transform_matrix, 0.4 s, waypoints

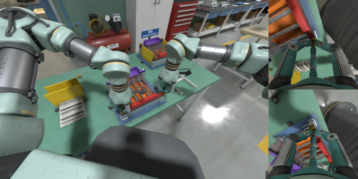R 492 -77 922, 0 0 -100, -95 31 0, 7, tips 0 -11 147, 10 6 147, -10 6 146. L 333 115 921, 0 0 -100, -68 -73 1, 11, tips 0 14 146, 12 -7 146, -12 -7 146. Base. Camera 103 15 1334, 65 13 -75, 19 -98 0
right matrix: -0.310 -0.951 0.001 0.492 -0.951 0.310 -0.005 -0.077 0.004 -0.003 -1.000 0.922; gripper: 0.007; thumb: 0.000 -0.011 0.147; index: 0.010 0.006 0.147; middle: -0.010 0.006 0.146
left matrix: 0.732 -0.681 -0.004 0.333 -0.681 -0.732 -0.003 0.115 -0.001 0.006 -1.000 0.921; gripper: 0.011; thumb: 0.000 0.014 0.146; index: 0.012 -0.007 0.146; middle: -0.012 -0.007 0.146
base: 0.000 0.000 0.000

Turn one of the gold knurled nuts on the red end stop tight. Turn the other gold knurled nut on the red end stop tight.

right matrix: 0.726 -0.688 0.004 0.492 -0.688 -0.726 -0.003 -0.077 0.004 -0.001 -1.000 0.922; gripper: 0.008; thumb: 0.000 -0.012 0.147; index: 0.011 0.007 0.147
left matrix: 0.929 0.370 -0.002 0.333 0.370 -0.929 -0.002 0.115 -0.002 0.001 -1.000 0.921; gripper: 0.007; thumb: 0.000 0.012 0.146; index: 0.011 -0.006 0.146; middle: -0.011 -0.006 0.146
